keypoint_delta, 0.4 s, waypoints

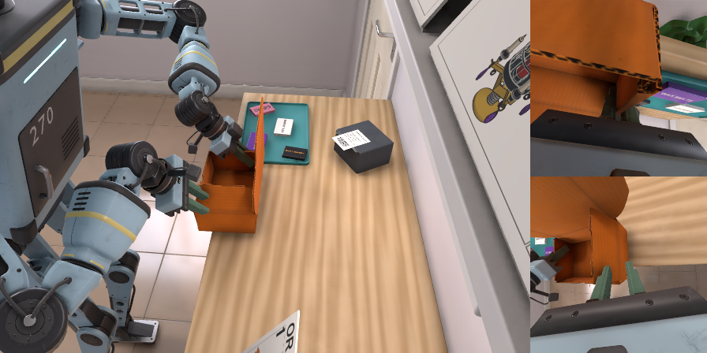R -134 695 679, 51 81 29, 8 29 -95, 25. L -36 772 913, 66 75 -6, 8 1 100, 9. Base. Camera 811, 0 67 74, 100 0 0

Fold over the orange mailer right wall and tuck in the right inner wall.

R527538540522492498521493448 L499504499501498491502499509 B500500500
